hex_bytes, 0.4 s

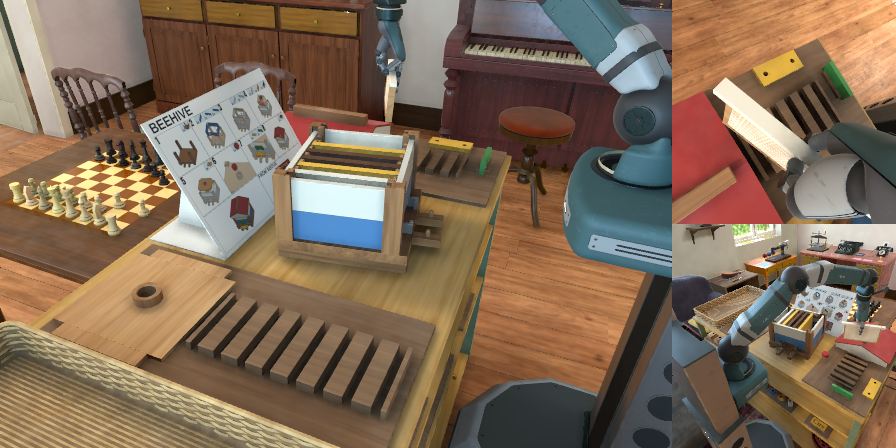R 92 366 1311, -60 80 9, 79 61 -11, 0, tips 24 76 97, 23 121 117, 5 40 64. Base. Camera 611, 0 53 85, 100 0 0

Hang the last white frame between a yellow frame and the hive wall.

6D47EF7C17E55D0515FFF800800800800800800800800800800800800
